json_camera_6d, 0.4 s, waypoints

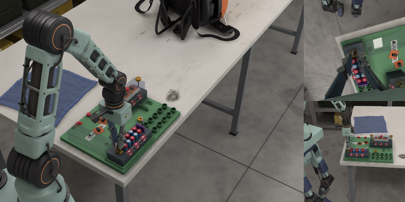R -120 144 1498, 1 75 66, -82 -37 43, 17. Base. Camera 2066, 0 -75 -66
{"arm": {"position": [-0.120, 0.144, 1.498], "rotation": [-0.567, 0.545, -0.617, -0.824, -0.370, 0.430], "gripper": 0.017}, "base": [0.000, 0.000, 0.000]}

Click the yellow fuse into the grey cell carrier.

{"arm": {"position": [-0.119, 0.154, 1.506], "rotation": [-0.567, 0.541, -0.621, -0.824, -0.371, 0.429], "gripper": 0.009}, "base": [0.000, 0.000, 0.000]}
